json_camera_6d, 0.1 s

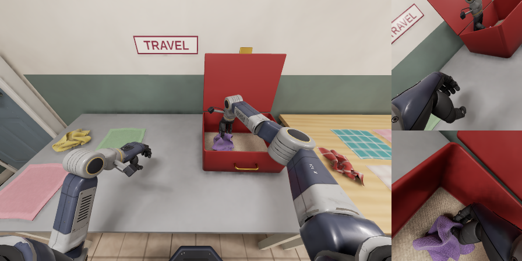R 160 35 778, -1 96 30, 1 -29 96, 0, tips 18 43 123, 25 58 126, 4 53 125, -13 48 122, -28 50 109. L -221 131 562, 6 62 78, -34 75 -57, 40, tips 15 -19 124, 21 -74 125, 4 -74 125, -13 -75 121, -28 -77 109. Base. Head 0 42. Camera 1406, 0 -74 -67
{"right": {"position": [0.160, 0.035, 0.778], "rotation": [-1.000, -0.012, 0.006, 0.010, -0.295, 0.955], "gripper": 0.000, "thumb": [0.018, 0.043, 0.123], "index": [0.025, 0.058, 0.126], "middle": [0.004, 0.053, 0.125], "ring": [-0.013, 0.048, 0.122], "little": [-0.028, 0.050, 0.109]}, "left": {"position": [-0.221, 0.131, 0.562], "rotation": [0.940, 0.229, -0.254, -0.337, 0.748, -0.572], "gripper": 0.040, "thumb": [0.015, -0.019, 0.124], "index": [0.021, -0.074, 0.125], "middle": [0.004, -0.074, 0.125], "ring": [-0.013, -0.075, 0.121], "little": [-0.028, -0.077, 0.109]}, "base": [0.000, 0.000, 0.000], "head": [0.001, 0.733]}

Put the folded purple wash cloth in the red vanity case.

{"right": {"position": [0.160, 0.045, 0.785], "rotation": [-1.000, -0.012, 0.007, 0.010, -0.297, 0.955], "gripper": 0.000, "thumb": [0.020, 0.071, 0.108], "index": [0.019, 0.036, 0.116], "middle": [0.005, 0.045, 0.121], "ring": [-0.012, 0.048, 0.121], "little": [-0.028, 0.050, 0.109]}, "left": {"position": [-0.221, 0.131, 0.562], "rotation": [0.940, 0.230, -0.253, -0.337, 0.748, -0.572], "gripper": 0.041, "thumb": [0.015, -0.019, 0.124], "index": [0.021, -0.075, 0.125], "middle": [0.004, -0.075, 0.125], "ring": [-0.012, -0.075, 0.121], "little": [-0.028, -0.077, 0.109]}, "base": [0.000, 0.000, 0.000], "head": [0.002, 0.733]}
